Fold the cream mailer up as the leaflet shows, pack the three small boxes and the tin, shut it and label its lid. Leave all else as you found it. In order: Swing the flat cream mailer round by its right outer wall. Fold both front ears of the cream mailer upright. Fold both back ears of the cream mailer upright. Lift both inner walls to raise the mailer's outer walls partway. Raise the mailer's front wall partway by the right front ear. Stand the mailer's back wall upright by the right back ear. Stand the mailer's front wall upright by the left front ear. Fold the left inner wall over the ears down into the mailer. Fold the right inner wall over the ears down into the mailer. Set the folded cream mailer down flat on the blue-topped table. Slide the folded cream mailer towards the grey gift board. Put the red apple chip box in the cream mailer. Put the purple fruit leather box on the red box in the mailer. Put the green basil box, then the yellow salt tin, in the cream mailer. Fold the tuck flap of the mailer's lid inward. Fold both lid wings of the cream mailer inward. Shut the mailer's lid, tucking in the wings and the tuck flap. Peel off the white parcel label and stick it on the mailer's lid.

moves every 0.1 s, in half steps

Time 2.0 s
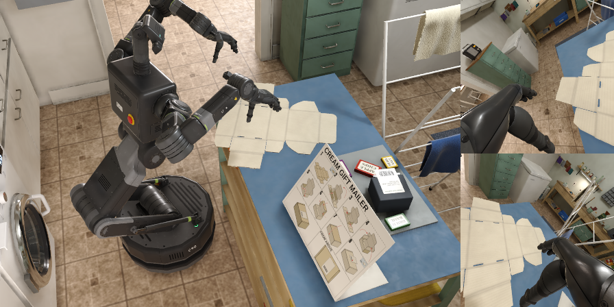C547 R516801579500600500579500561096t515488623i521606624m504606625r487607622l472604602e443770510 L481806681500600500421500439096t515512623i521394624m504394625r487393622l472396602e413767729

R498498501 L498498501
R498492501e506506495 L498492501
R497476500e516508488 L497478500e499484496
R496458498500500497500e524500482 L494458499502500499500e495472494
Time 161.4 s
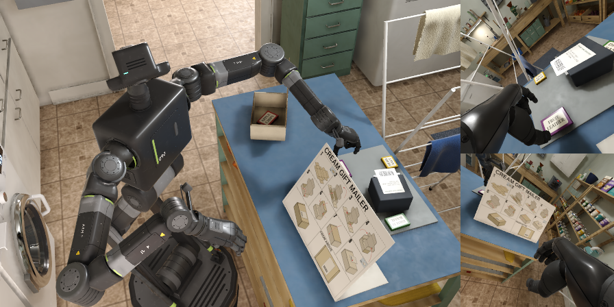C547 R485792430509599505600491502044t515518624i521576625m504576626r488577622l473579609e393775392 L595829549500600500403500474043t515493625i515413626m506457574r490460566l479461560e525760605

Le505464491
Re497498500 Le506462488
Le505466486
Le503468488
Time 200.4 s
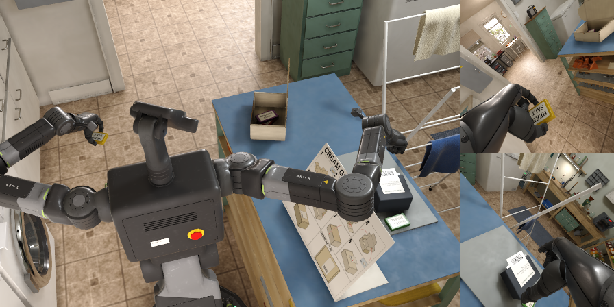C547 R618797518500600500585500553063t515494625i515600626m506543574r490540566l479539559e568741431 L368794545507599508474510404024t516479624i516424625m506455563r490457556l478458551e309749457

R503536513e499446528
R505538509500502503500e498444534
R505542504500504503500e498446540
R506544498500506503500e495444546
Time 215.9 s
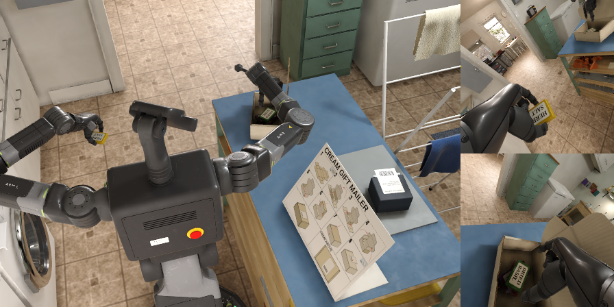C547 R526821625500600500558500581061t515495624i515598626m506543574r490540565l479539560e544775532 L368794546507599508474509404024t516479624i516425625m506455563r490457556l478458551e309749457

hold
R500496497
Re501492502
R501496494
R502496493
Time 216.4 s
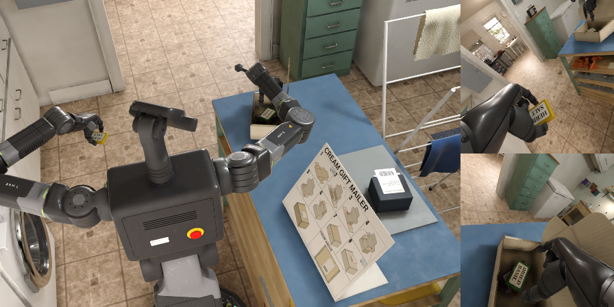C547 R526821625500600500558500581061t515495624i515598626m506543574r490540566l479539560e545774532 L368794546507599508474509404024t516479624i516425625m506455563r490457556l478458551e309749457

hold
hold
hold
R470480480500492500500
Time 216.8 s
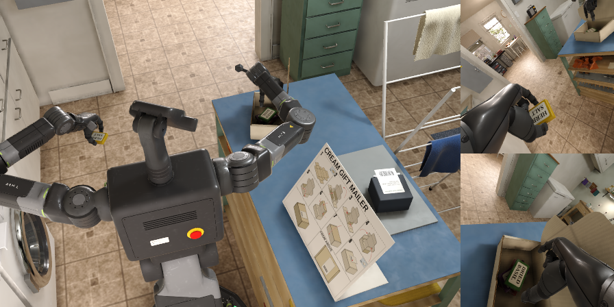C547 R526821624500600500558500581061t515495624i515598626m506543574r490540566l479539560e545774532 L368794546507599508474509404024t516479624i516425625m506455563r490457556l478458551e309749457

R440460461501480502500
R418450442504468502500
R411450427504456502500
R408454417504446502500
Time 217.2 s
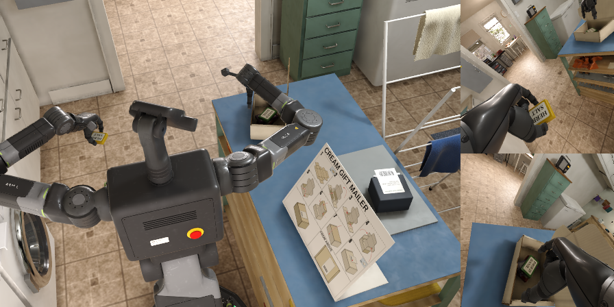C547 R509811613499600502536498593061t515495624i515598626m506543574r490540566l479539560e550773528 L368794546507599508474509404024t516479624i516425625m506455563r490457556l478458551e309749457

R409458411504440502500e537482469 Lt500479495
R411460410504438502500
R411460410504434502500
R411462410502432503500
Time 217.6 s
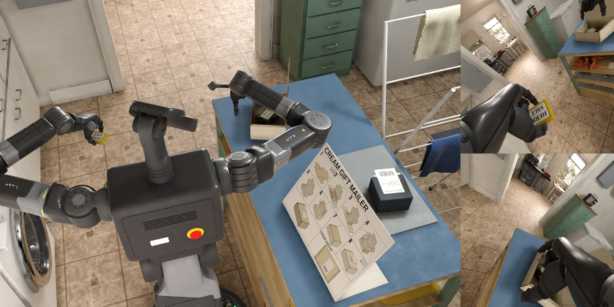C547 R493805597497600505499495600061t515495624i515598626m506543574r490540566l479539560e557770522 L368794546507599508474509404024t515479624i516425625m506455563r490457556l478458551e309748457

R409460408504430505500
R411460410504432505500
R413462413502432503500
R418464419502434503500
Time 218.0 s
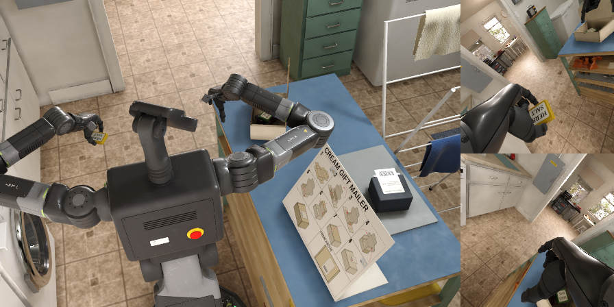C547 R474797579493600505453492588061t515495624i515598626m506543574r490540566l479539560e558768521 L368794546507599508474509404024t515479624i516425625m506455563r490457556l478458551e309748457

R430468432502442503500e490494513
R458478459501466504500e492494509
R484490482500486503500e501496502
Lt503479495
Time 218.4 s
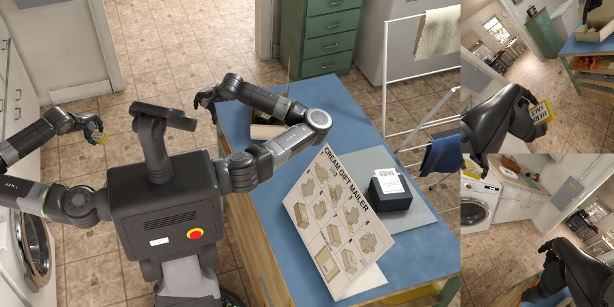C547 R464793570490599504431490572061t515495624i515598626m506543574r490540566l479539560e557767523 L368794546507599508474509404024t515479624i516425625m506455563r490457556l478458551e309749457

R502500499
hold
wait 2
R500500500
hold
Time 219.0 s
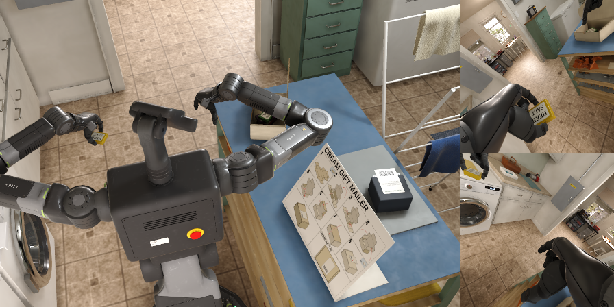C547 R464793570490599504431490572061t515495624i515598626m506543574r490540566l479539560e557767523 L368794546507599508474509404024t516479624i516425625m506455563r490457556l478458551e309749457

hold
hold
B502501498
B507504492
B514509482
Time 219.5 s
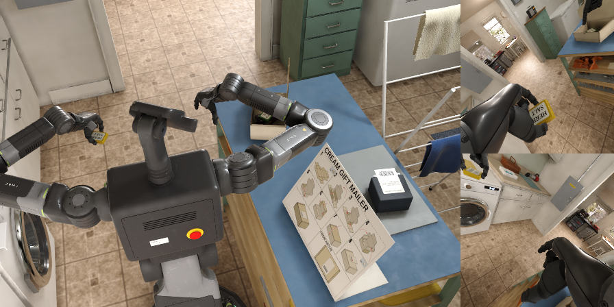C547 R465793571489599504432490572061t515495624i515598626m506543574r490540566l479539560e557767523 L368794547507599508473510404024t516479624i516425625m506455563r490457556l478458551e308749459

B522515472
R492502506 B529520463
B536523455
B542526447
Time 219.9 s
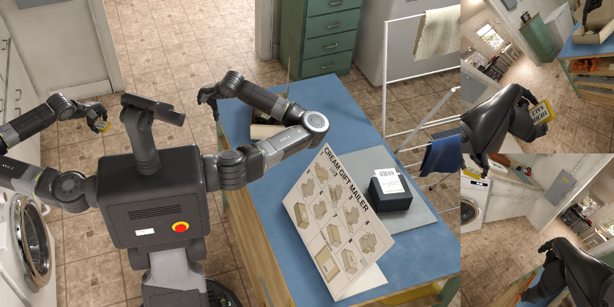C547 R466793578490599505439490579061t515495624i515598626m506543574r490540566l479539560e553768520 L368794564508599507463510408024t516479624i516425625m506455563r490457556l478458551e299749483

B548530439
B552532434
B556534430
B558535427
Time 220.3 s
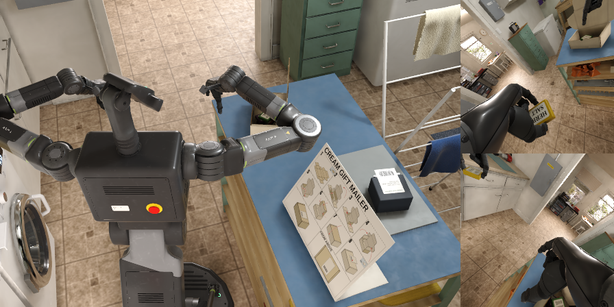C547 R473793589491599507456490589061t515495624i515598626m506543574r490540566l479539560e546768516 L373794595509599506446510416024t516479624i516425625m506455563r490457556l478458551e290749529

B560536425
B561536423
B560536425
B559535427
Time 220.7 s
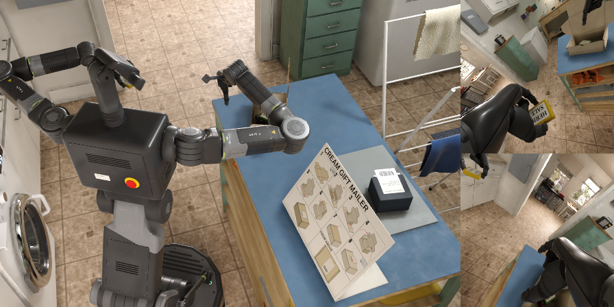C547 R482793602493599508477490597061t515495624i515598626m506543574r490540566l479539560e538768513 L386794629510599503429510431024t516479624i516425625m506455563r490457556l478458551e291749583

B557534429
B553532433
B548530439
B543527446
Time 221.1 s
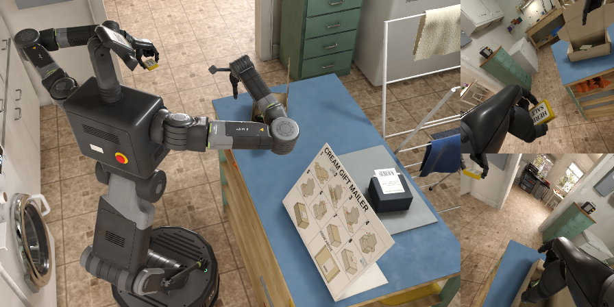C547 R493793611495599509497490599061t515495624i515598626m506543574r490540566l479539560e530768512 L405794657510599501416509446024t516479624i516425625m506455563r490457556l478458551e302749630

B537524453
B530520461
B523515471
B516510480
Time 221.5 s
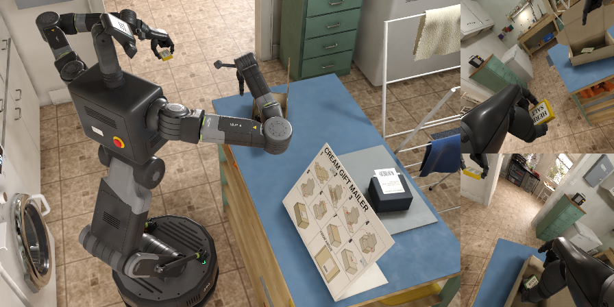C547 R500793615496599510509490599061t515495624i515598626m506543574r490540566l479539560e525767513 L418794671511599500410509457024t516479624i516425625m506455563r490457556l478458551e312749657

B508505490
B502503494
B501505491
B503510482
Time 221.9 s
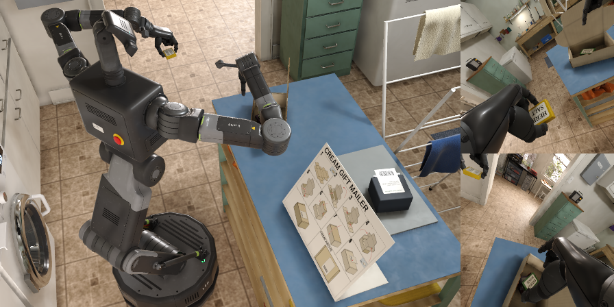C547 R502793614496599511511490599061t515495624i515598626m506543574r490540566l479539560e523767512 L421794673510599500409510459024t516479624i516425625m506455563r490457556l478458551e315749662

B506516472
B508522463
B509527455
B511531447
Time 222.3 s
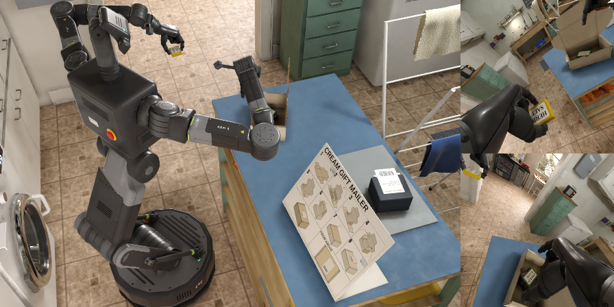C547 R502793611497599511522490597061t515495624i515598626m506543574r490540566l479539560e513768507 L428794678510599499405509469024t516479624i516425625m506455563r490457556l478458551e321749678

B513534440
B514538433
B515540428
B517543424
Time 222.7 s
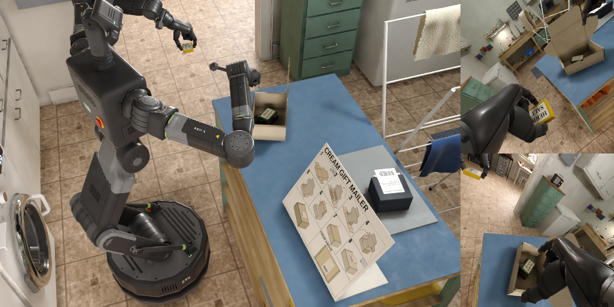C547 R502793603500599511540490591061t515495624i515598626m506543574r490540566l479539560e492768500 L443794683510599497401509488024t516479624i516425625m506455563r490457556l478458551e338749705

B518545421
B518547418
B518546418
B519547417
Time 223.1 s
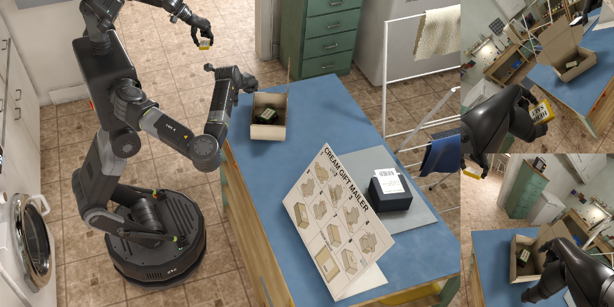C547 R500793595502599511561490579061t515495624i515598626m506543574r490540566l479539560e466768496 L461794687509599494401510512024t516479624i516425625m506455563r490457556l478458551e365749733

B518546420
B518545421
B517543425
B516540429
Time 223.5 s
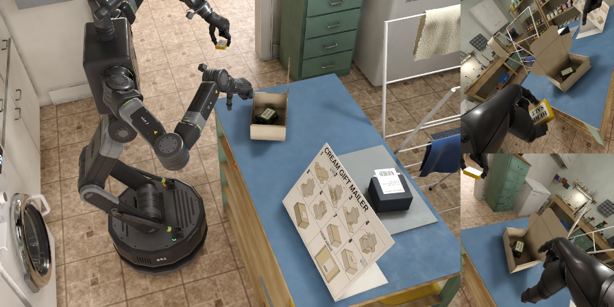C547 R496793588505599510578490562061t515495624i515598626m506543574r490540566l479539560e440768500 L480794686507599492407510535024t516479624i516425625m506455563r490457556l478458551e398749753

B514537434
B512534441
B511530448
B509525456
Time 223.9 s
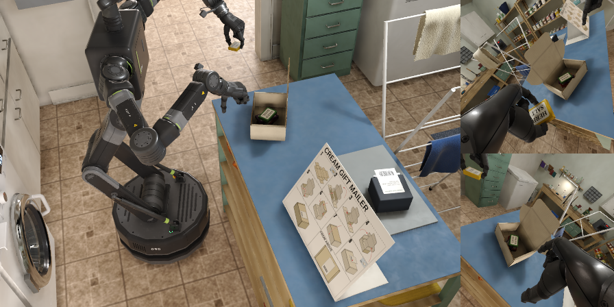C547 R492793583506599509588490547061t515495624i515598626m506543574r490540566l479539560e421768506 L494794682506599491415509551024t516479624i516425625m506455563r490457556l478458551e425749763

B507520464
B505516472
B504510482
B502505492
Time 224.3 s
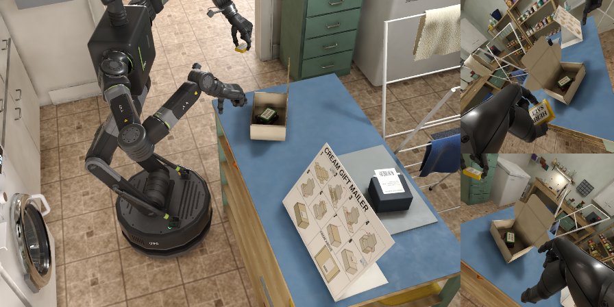C547 R490793580507599508591490540061t515495624i515598626m506543574r490540566l479539560e412768510 L501794679505599491419509558024t516479624i516425625m506455563r490457556l478458551e439749766

hold
hold
hold
hold
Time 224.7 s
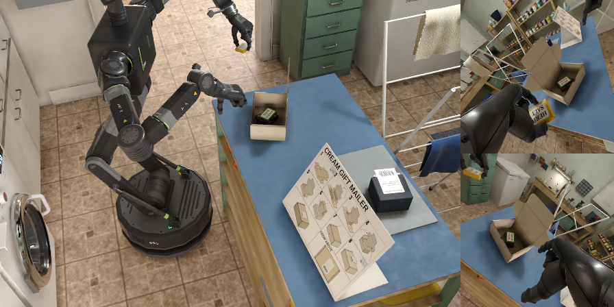C547 R490793580507599508591490539061t515495624i515598626m506543574r490540566l479539560e412768511 L501794679505599491420509559024t516479624i516425625m506455563r490457556l478458551e439749766

hold
hold
R498506501e501514502 L498504501e503520500
R497518500e505538504 L499518498e506552501
